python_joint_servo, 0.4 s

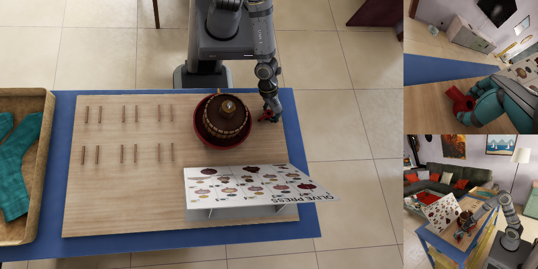R joints 12 21 29 126 -49 0 32, 456 153 858, 0 0 -100, 87 50 0, 29, tips 13 18 104, 18 58 105, 3 60 105. Torso joints 521. Base. Camera 793 -212 1692, -30 11 -95, 8 99 9
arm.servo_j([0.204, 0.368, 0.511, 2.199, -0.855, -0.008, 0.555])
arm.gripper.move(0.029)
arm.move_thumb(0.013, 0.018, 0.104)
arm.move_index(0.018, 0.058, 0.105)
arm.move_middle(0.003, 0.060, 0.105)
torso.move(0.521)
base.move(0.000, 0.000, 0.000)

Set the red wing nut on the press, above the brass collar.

arm.servo_j([0.563, 0.367, 0.902, 2.190, -0.813, 0.128, 0.461])
arm.gripper.move(0.013)
arm.move_thumb(0.014, 0.032, 0.101)
arm.move_index(0.017, 0.049, 0.103)
arm.move_middle(0.003, 0.056, 0.104)
